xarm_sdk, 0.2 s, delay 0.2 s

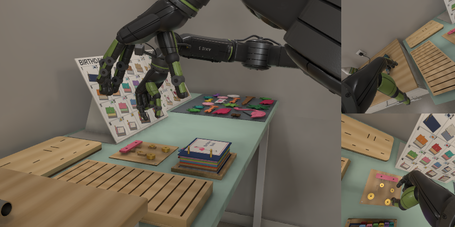R 604 -200 85, -28 22 -93, 86 -38 -34, 20, tips 15 22 124, 15 71 125, 6 44 74, -10 40 66, -21 39 60. L 457 239 240, 0 0 -100, -100 0 0, 96, tips 15 12 123, 21 -106 124, 4 -106 125, -13 -107 122, -28 -104 102. Base. Camera 261 763 331, 27 -93 -23, -96 -29 2
right.set_servo_cartesian([603.5, -200.0, 85.4, -159.8, -5.1, 64.5])
right.set_gripper_position(178)
right.move_thumb(15.3, 22.4, 124.5)
right.move_index(15.4, 71.4, 125.3)
right.move_middle(6.1, 43.6, 73.9)
right.move_ring(-10.1, 40.0, 66.0)
right.move_little(-21.1, 38.6, 59.6)
left.set_servo_cartesian([456.7, 239.3, 240.1, 179.9, 0.0, -90.0])
left.set_gripper_position(850)
left.move_thumb(15.1, 12.0, 123.1)
left.move_index(21.1, -105.6, 124.2)
left.move_middle(4.0, -106.2, 125.3)
left.move_ring(-12.5, -106.9, 121.5)
left.move_little(-28.1, -104.4, 102.2)
base.move(0.0, 0.0, 0.0)

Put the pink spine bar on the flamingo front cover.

right.set_servo_cartesian([645.8, -182.5, 64.1, -177.1, -1.2, 81.7])
right.set_gripper_position(177)
right.move_thumb(15.5, 22.3, 124.7)
right.move_index(15.2, 70.7, 126.0)
right.move_middle(6.0, 43.7, 74.2)
right.move_ring(-10.1, 40.1, 65.4)
right.move_little(-20.8, 38.7, 59.6)
left.set_servo_cartesian([456.8, 239.5, 240.0, 179.9, 0.0, -90.0])
base.move(-0.1, 0.2, 0.0)
